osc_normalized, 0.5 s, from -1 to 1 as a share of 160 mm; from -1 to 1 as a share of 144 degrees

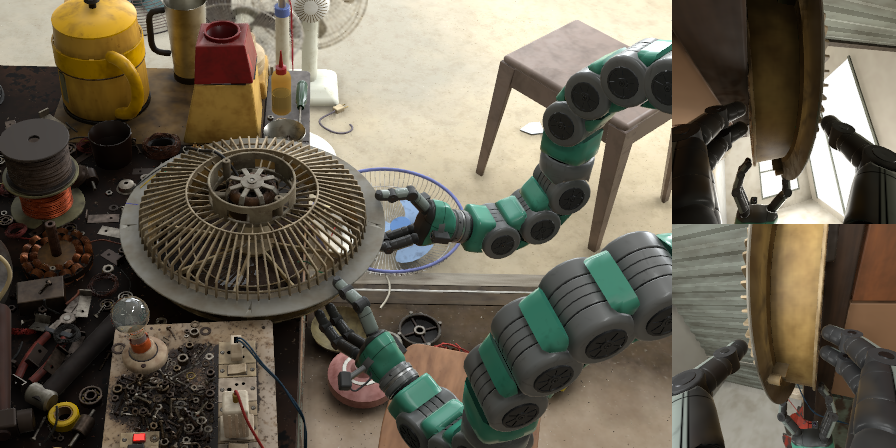R 786 -18 31, 81 51 30, 26 16 -95, 74, tips 0 -46 146, 12 45 147, -12 45 147. L 781 193 29, 83 -47 30, -26 14 95, 75, tips 0 47 146, 12 -45 147, -12 -46 147. Camera 435 1195 1163, 24 -70 -67, -94 -35 3

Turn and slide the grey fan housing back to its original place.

[0.047, 0.032, 0.004, 0.000, 0.000, 0.000, -0.17, 0.000, 0.007, 0.000, 0.000, -0.006, 0.000, 0.000, -0.006, 0.000, 0.045, -0.026, -0.004, 0.000, 0.000, 0.000, -0.18, 0.000, 0.000, 0.000, 0.000, 0.010, 0.000, 0.000, 0.010, 0.000]
